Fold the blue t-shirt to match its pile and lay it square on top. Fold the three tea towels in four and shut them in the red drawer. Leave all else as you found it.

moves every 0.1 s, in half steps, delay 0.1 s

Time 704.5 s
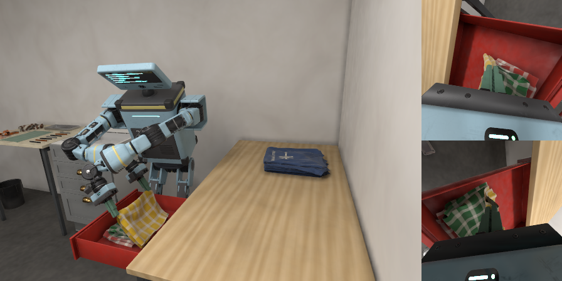C517 R412657558553581474576441473002e308606590 L389657500549579464421558519002e427584551

R477518509502500508500 L478518506502502508500
R477518509504500510500e493490500 L479518508502502508500
R479518508504500510500 L479518508504502510500
R481518507504500510500 L479520508505502511500
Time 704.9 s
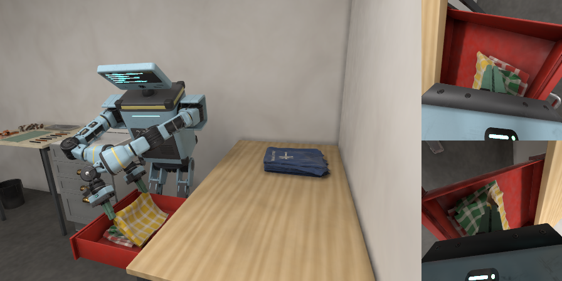C517 R407661559548584476580446472002e306605591 L385660502544583465418553521002e425586552

R481522507505502511500 L481522507505502511500
R480522505506502513500 L481522507505504511500
R483522506506502513500 L481522507504504514500
R483522506506500513500 L483522506504502514500
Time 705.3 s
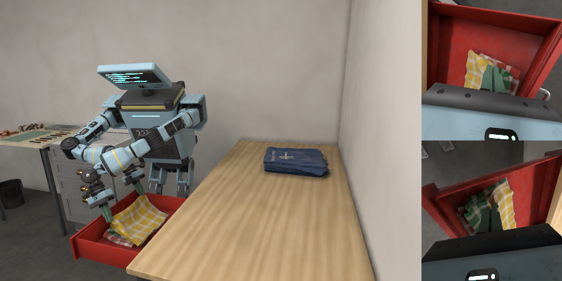C517 R403666561540589479584456469002e307605590 L380666504535588467413543525002e426589553

R484522508507500515500 L485522507506502513500
R485520507507502515500 L485522507507504515500
R487520506506502513500 L486520504505504516500
R489518505506500513500 L488518503504504514500
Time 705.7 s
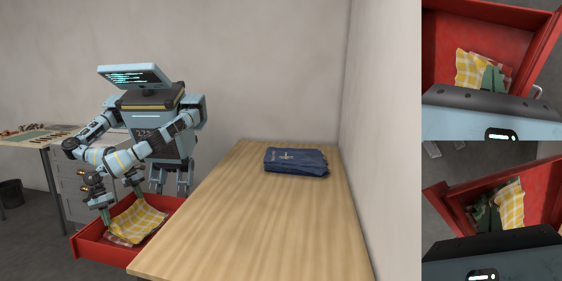C517 R399671563530594483588466467002e309605589 L377671505524592471410533529002e428590551

R489518505506500513500 L489518505505502511500
R489518505503500512500e513494490 L489518505505502511500
R489516505503502512500 L489516505505504511500
R489514502505502511500 L490514504505504511500
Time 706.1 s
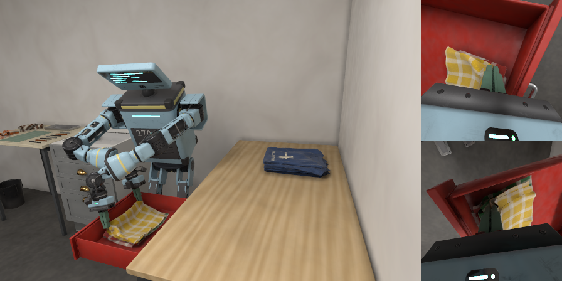C517 R397674563522596485590474466002e311604587 L375674506517595473408525531002e430592551

R492516502505500511500 L492516502505502511500
R492514502505500511500 L492514502505502511500
R492512502505502511500 L492514502505502511500
R495512503505502511500 L494512501504502510500
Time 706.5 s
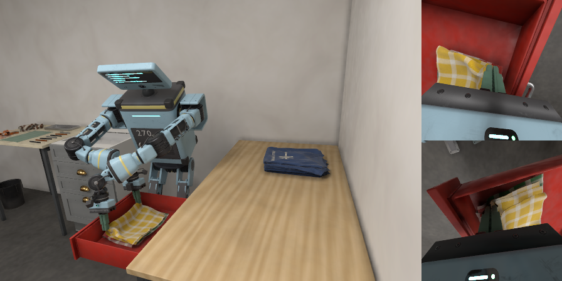C517 R395678564513598489592484464002e314604586 L373677507508597476407516533002e433594550

R497508502 L497508502501502506500
L498502501
hold
hold
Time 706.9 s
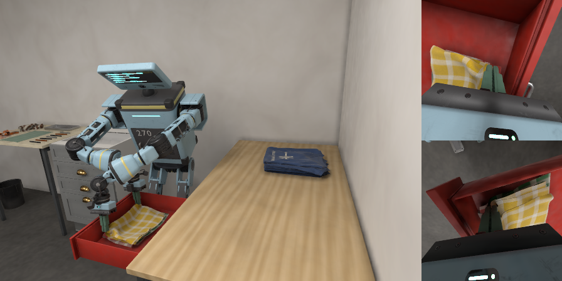C517 R395679564509599490592488464002e316605585 L372679507504597477407512535002e434595549

hold
R500500500501498502516 L500500500501500502516
R498500501 L497500499
L497500499
R499500503501500502500 L497500502501500502500
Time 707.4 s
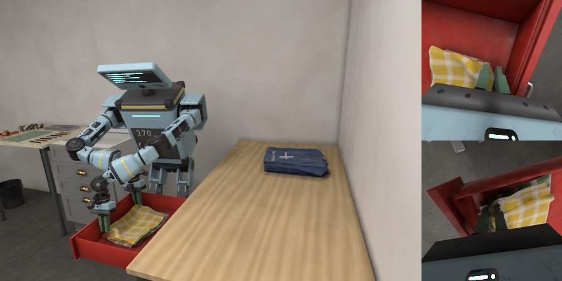C517 R394679564509599491593488464018e316605585 L372679507504597478407511535018e434595549

R498500501
R498498501501500502500 L498498501501500502500
R498496501 L497496499
R498492501501500502500 L497494499499500503500
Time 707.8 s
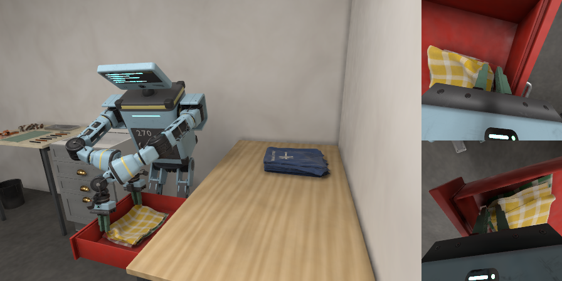C517 R394679565508599492593490464018e316604584 L371678507502598478407510535018e435595549

R497486502502500503500 L498486501
R498480501 L498478501501500502500
R498474501 L498474501
R496470500 L497470502501500502500
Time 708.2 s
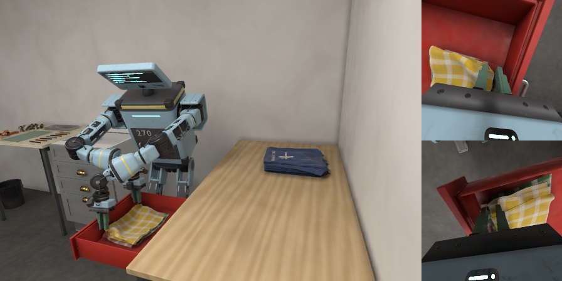C517 R394676565506600492593491464018e316603584 L371675507501598478407509535018e436593548

R496460500e490474492 L496460500500500500500
R497450502499500498500e487468494 L497452502501500497500
R497444502500500496500e483470499 L495444503500500496500
R495440503499500494500e478470502 L494438501497498495500
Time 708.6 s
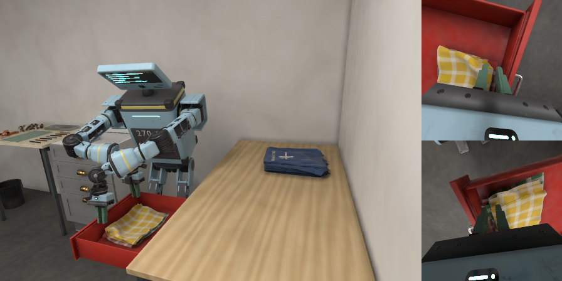C517 R393665565507599492593490464018e313596583 L370665508502598478407509535018e438586545

R492442502498500492500e474472504 L490442504498498492500
R489442502496500490500 L489440502496498490500
R488442503495500489500 L488442503495498489500
R487440501494498487500 L485440502496496486500
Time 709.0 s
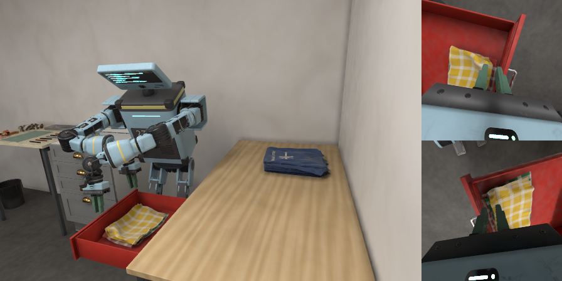C517 R391654566513599490592484465018e308591584 L368653508507597476407515533018e435580545

R483440503494498483500 L482440504494496483500
R483444503494498483500 L482444504494496483500
R489466502496500490500 L489466502495498489500
L498488501
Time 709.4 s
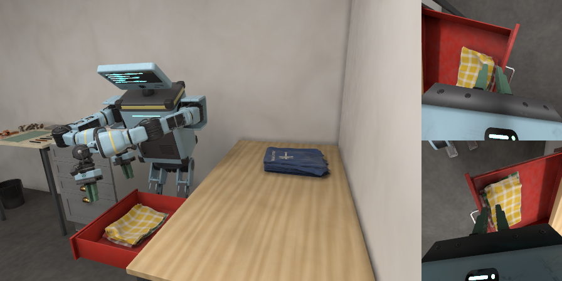C517 R387640566525596485590471467018e297586590 L364639509520594472409528530018e424574552

R502500499
hold
R496500500499500498518 L500500500
R479500501498500492500 L509490499501500502500
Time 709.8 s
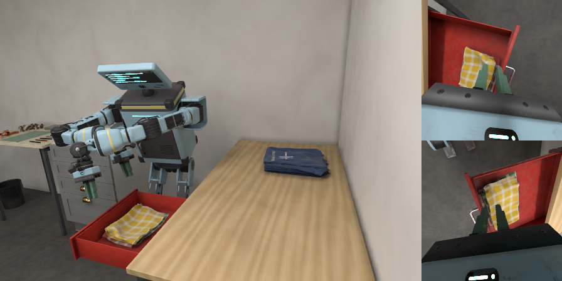C517 R387639566526595485589471466018e297586591 L364639509521594472409529530018e424574551

R465502500495498484500e448502553 L521480499502500503500e533474477
R458502500494498483500 L528476499502502503500
R457502498494500483500 L532476502502502503500
R458504497494500483500 L538476500503500505500
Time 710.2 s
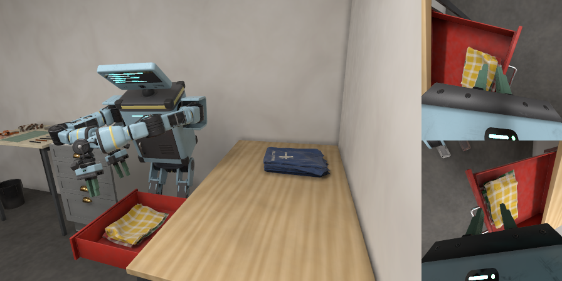C517 R381639566534592482587461468036e288587600 L368635509519594472409527530018e430569547

R459504495494500483500 L541476498503500505500
R461504493496500482500 L544478499505502504500
R461504493496500482500 L547476500505502504500
R460508492494498483500 L553476498505500504500
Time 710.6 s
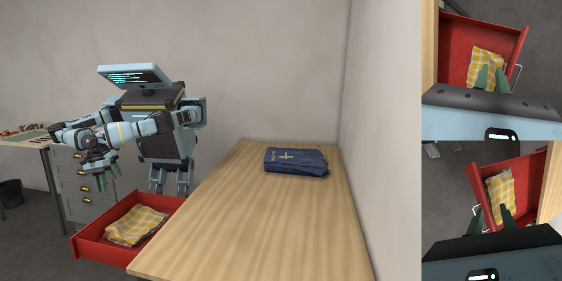C517 R370640565548585478579447470036e277588619 L378629509515596475408523532018e447564540

R460512489493498481500 L560476498505498504500
R458520486495500480500 L567476499505498504500e576478486
R456526485495500480500 L575476496506496506500e583478489
R455534483493500481500 L582476497506494506500e589484492
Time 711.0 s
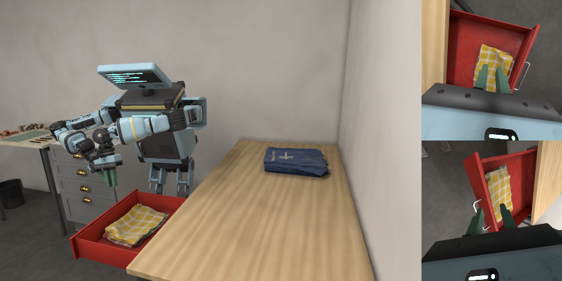C517 R361644563561576475571434473036e273589630 L392624508511597478407518532018e464560537

R456538482493500481500 L587476496506494506500e592488498
R461540482495500480500 L589476497506492506500e594492504
R463542482494500483500 L592474498506492506500e593488511
R469542484495500484500 L593480499507492503500
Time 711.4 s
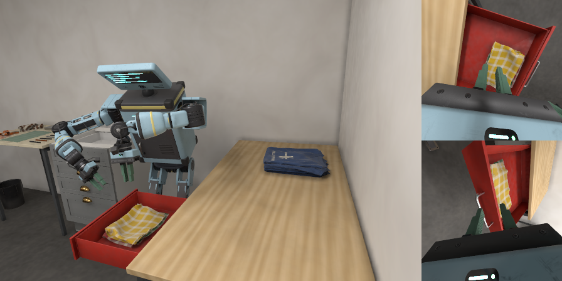C517 R353651559570566472561424476036e272592635 L409619507508598482405513528018e480558537

R476540487494500487500 L589482500505492504500
R484538489495500489500 L584486503505492504500
R492532491496500490500 L582486504505492504500
R499528491496500490500 L579486506505492504500
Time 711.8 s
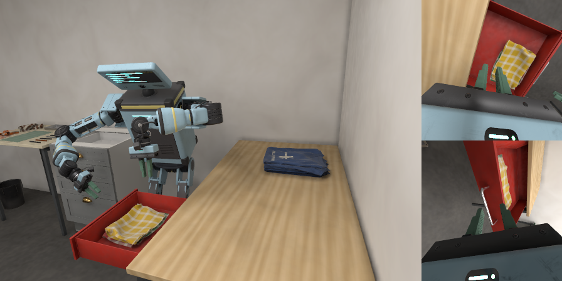C517 R347660556577556470552417479036e274599637 L429615507505599486403508522018e499557541

R500528493496500493500 L577488507505492504500e569498533
R503528493496500493500 L575490508504490502500e563496534
R505526492498500492500 L575490511502490503500
R509526492499500494500 L576490512502492503500
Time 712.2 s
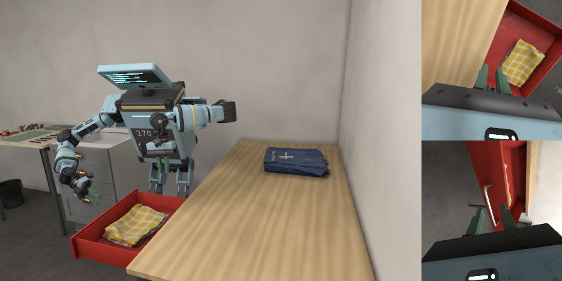C517 R348667554581550468546413482036e278607636 L448612509503599489401504515018e519558550

R513526490498500497500 L576494512504492502500
R517526490498500497500e514520484 L574494513504490502500
R519524489498500497500e514518484 L570494516502490503500
R523522491498500497500 L571496517501490502500
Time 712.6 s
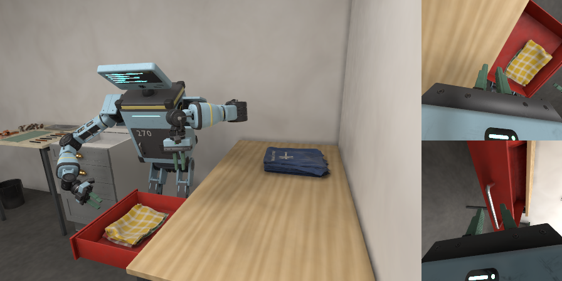C517 R351673552582546468543411483036e281612633 L465610512501600491400501508018e531560560

R525520492 L566498516501490502500
R516514495 L541498510
R506504499
hold
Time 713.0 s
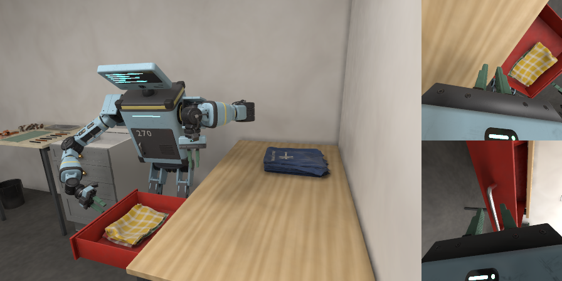C517 R355676551583545467542411484036e284615631 L477609514499600491400500503018e538562567

hold
R509504495
R518508491
R521512492
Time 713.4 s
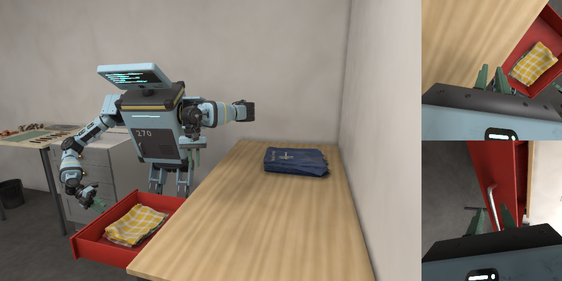C517 R355677550583545467542411483036e284615631 L476609514500600492400500503018e537562566

R521512492
R521512492
R521510492
R521510492
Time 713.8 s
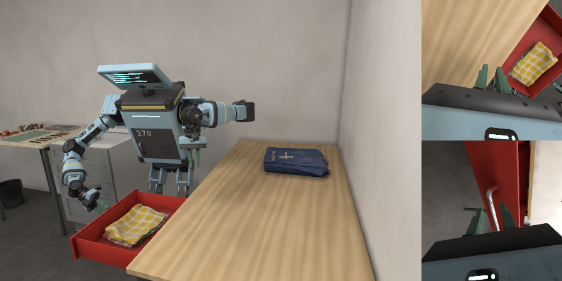C517 R361679548583545467542411484036e287618628 L476609514500600492400500503018e537562566

R518510491
R510508494
hold
R501500502
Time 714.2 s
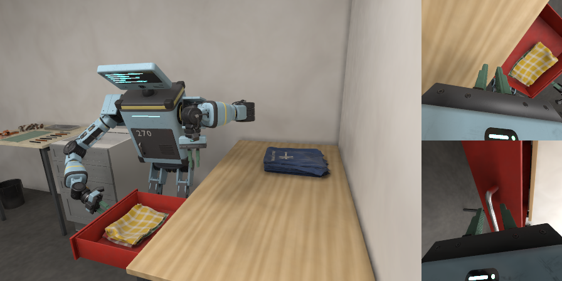C517 R364681547583545467542411484036e289620626 L476609514500600492400500503018e537562566

hold
R500500500500500500464
hold
hold
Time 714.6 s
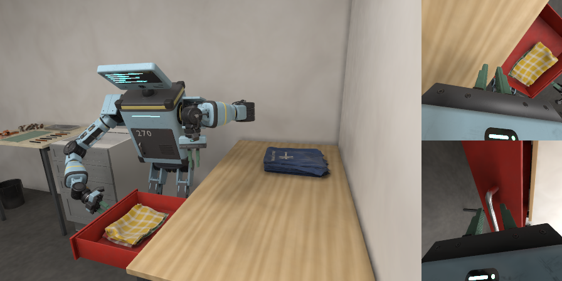C517 R364681547583545467542411483028e289620626 L476609514500600492400500503018e537562566

hold
hold
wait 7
R506500499
R516500495
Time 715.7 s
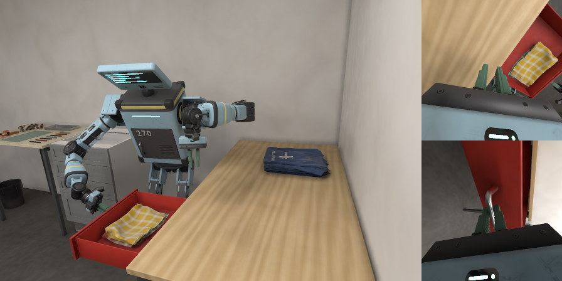C517 R364681547583545467542411484012e289620626 L476609514500600492400500503018e537562566

R527500491
R534500486
R537500484
R537500484
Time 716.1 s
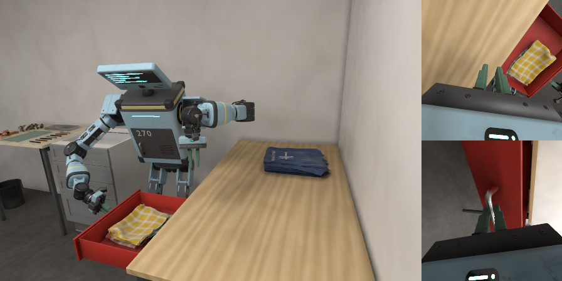C517 R370681544583545467542411483012e292621622 L476609514500600492400500503018e537562566

R539500483
R543500483
R545500482
R547500481
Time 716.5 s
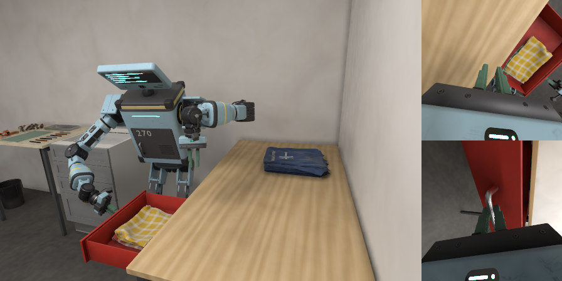C517 R379681541583546467542411483012e296622617 L476609514500600492400500503018e537562566

R547502478
R551502476
R551502476
R551502476
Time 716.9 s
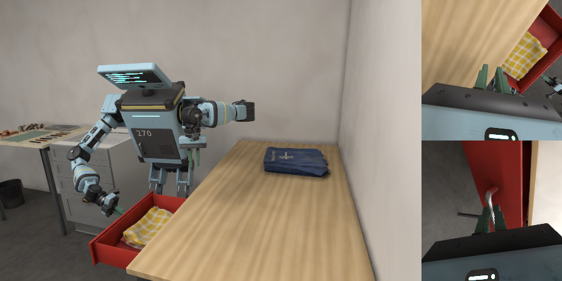C517 R391681537583545467542411483012e303624611 L476609515500600491400500503018e537562566

R553502475
R554502474
R552502473
R552502473
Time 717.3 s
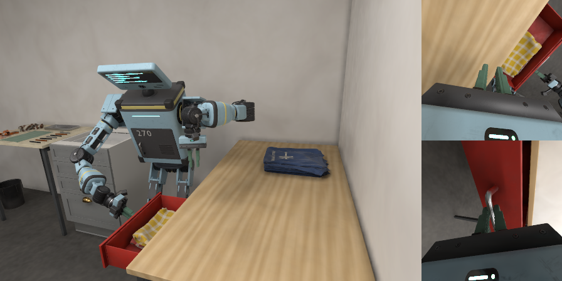C517 R403681532583545468542411483012e311625604 L476609515500600491400500503018e537562566

R552502473
R551502471
R549502473
R549502473
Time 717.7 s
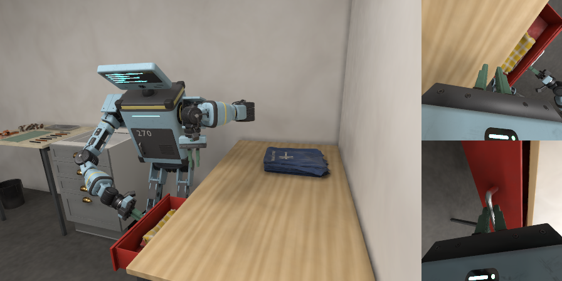C517 R415681528583545468542411483012e321626598 L476609515500600491400500503018e537562566

R546502472
R544502473
R540502473
R538502474
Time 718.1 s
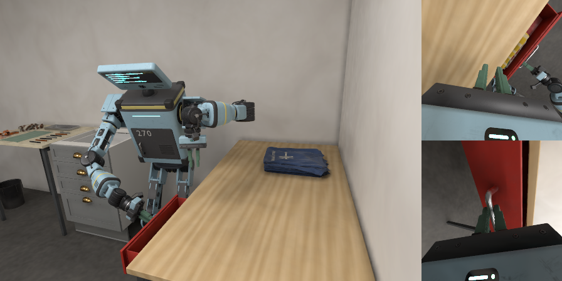C517 R426681524583545468542411483012e331627593 L476609515500600491400500503018e537562566

R535502474
R534502475
R530502477
R528502476
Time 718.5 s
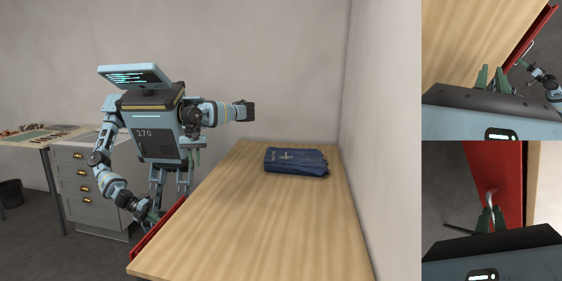C517 R434681521583545469542411483012e341627591 L476609515500600491400500503018e537562566

R524502478
R520502479
R512502481
R502502485
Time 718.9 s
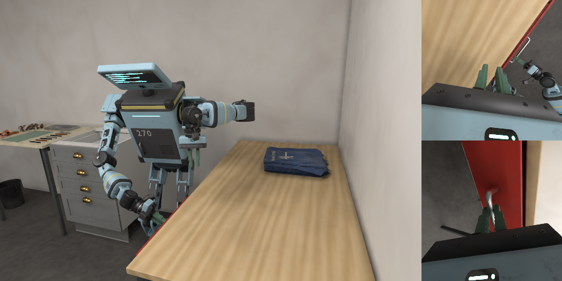C517 R440681519584545469542411484012e348626590 L476609515500600491400500503018e537562566

hold
L499502498
hold
R494502487
R499502487
R501502486
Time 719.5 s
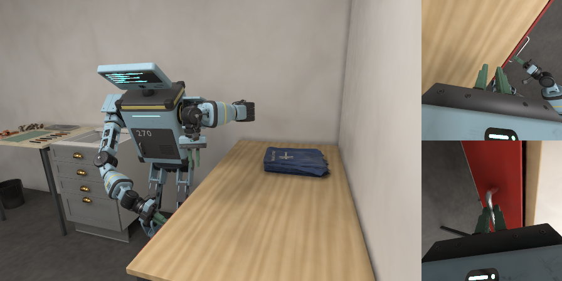C517 R441681518584545469542411484012e349626590 L476609515500600491400500503018e537562566

R502502485
R502502485
R501502486
R501502486
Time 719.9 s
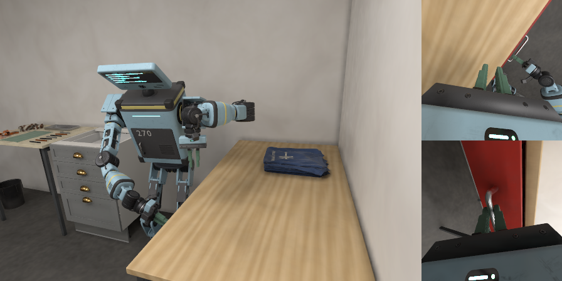C517 R443681518584545469542411484012e352626590 L476609515500600491400500503018e537562566

R503502486
R503502486
R503502486
R503504486
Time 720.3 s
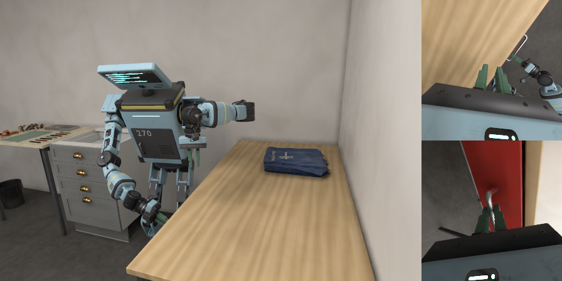C517 R445681517584545469542411484012e355626589 L476609515500600491400500503018e537562566

R502504487
R502504487
R503504486
R499502498500500500500
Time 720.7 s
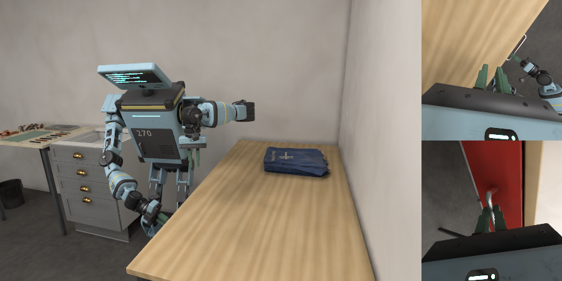C517 R446681517584545469542411484012e357626589 L476609515500600491400500503018e537562566

hold
hold
hold
hold
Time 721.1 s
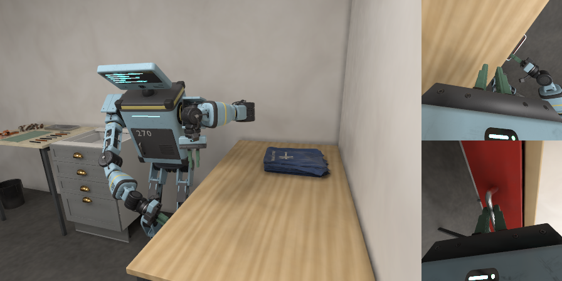C517 R446681517584545469542411484012e356626589 L476609514500600492400500503018e537562566

hold
R500500500
hold
hold
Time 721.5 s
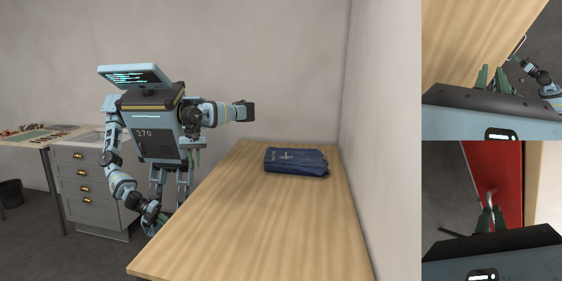C517 R446681517584545469542411484012e356626589 L476609514500600492400500503018e537562566

hold
R500500500500500500524
hold
R499502498
hold
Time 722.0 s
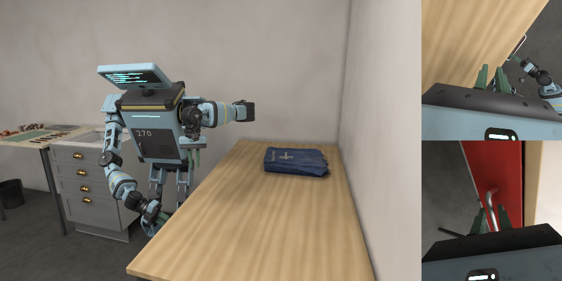C517 R446681517584545469542411484036e356626589 L476609514500600492400500503018e537562566

hold
hold
R499498503
R498498501
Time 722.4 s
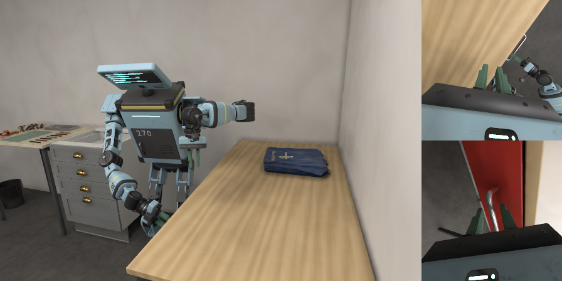C517 R446681516584545469542411484036e356626589 L476609514500600492400500503018e537562566

R497498499
R494498501
R490496504
R484492505
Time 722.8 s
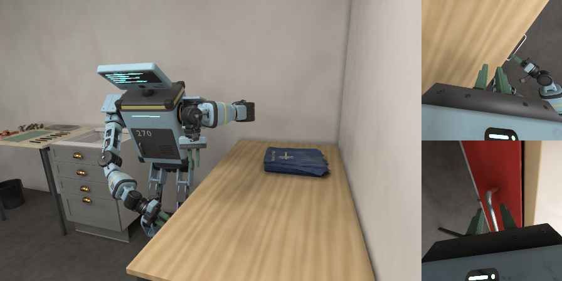C517 R445681517584545469542411484036e353626589 L476609514500600492400500503018e537562566

R478488506
R476486510
R474484511
R472482512
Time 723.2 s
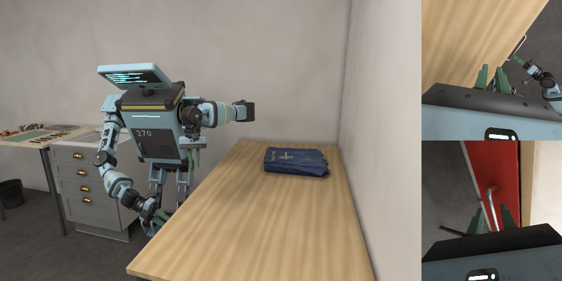C517 R440678519584545469542411484036e344625589 L476609514500600492400500503018e537562566

R471478513501500502500
R468474517500502504500
R464470522500502504500e434446477
R464466525501500506500e437430470
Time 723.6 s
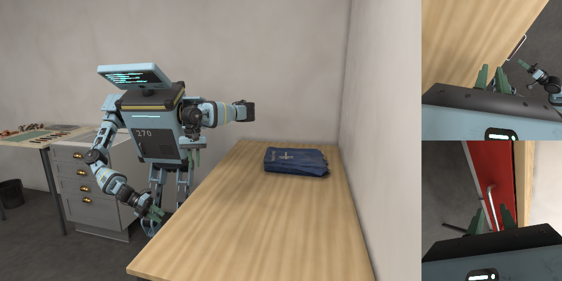C517 R433673522582547468544412483036e331617586 L476609514500600492400500503018e537562566

R464464525502500508500
R468468524504500507500
R474470523503500505500
R478472525503498505500e506376456
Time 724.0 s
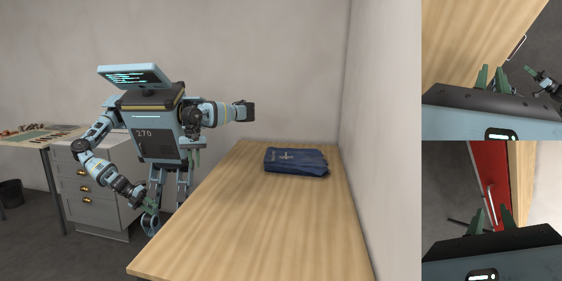C517 R425666527579552468548414481036e323597578 L476609514500600492400500503018e537562566

R470464528505498509500e520354460
R459458532506500513500e520358476
R455454537505502516500e512370493
R455452542506500517500e514380503
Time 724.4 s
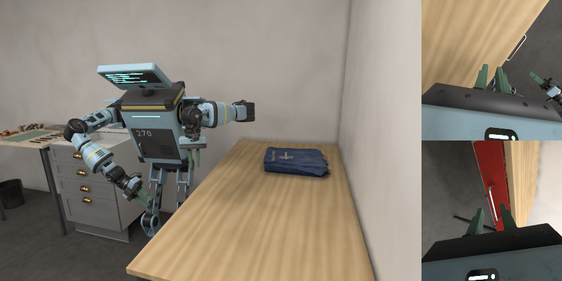C517 R417657534575558470554419479036e326566572 L476609514500600492400500503018e537562566

R453450545509500518500
R454446547510500520500
R454446551509498523500
R456444550509498523500
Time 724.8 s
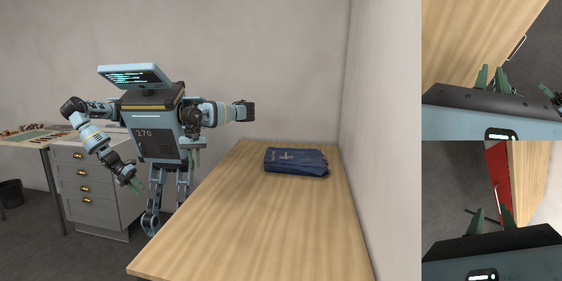C517 R406646544566570473565429474036e329540577 L476610514500600492400500503018e537562566

R471464534507498515500
R491488512
hold
hold
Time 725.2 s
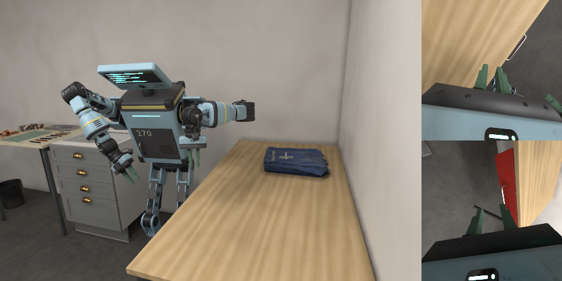C517 R401639549560577476571436472036e329532581 L476609514500600492400500503018e537562566

hold
R501500502
R501500502
R501500502
